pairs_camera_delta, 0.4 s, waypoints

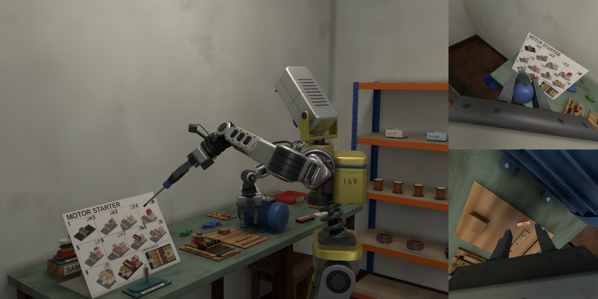R 114 330 2218, 1 99 14, 99 -2 12, 47. L -147 74 1536, -77 59 23, 18 -14 97, 32. Base. Camera 717, 0 -99 -14

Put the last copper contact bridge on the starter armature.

R: position x=+0 y=+50 z=+7 rotation rx=+0.0 ry=+0.0 rz=+0.1 | L: position x=+0 y=+0 z=+0 rotation rx=+0.0 ry=+0.0 rz=+0.1 grip=-9 | base forward=+0 left=+0 turn_left=+0.0
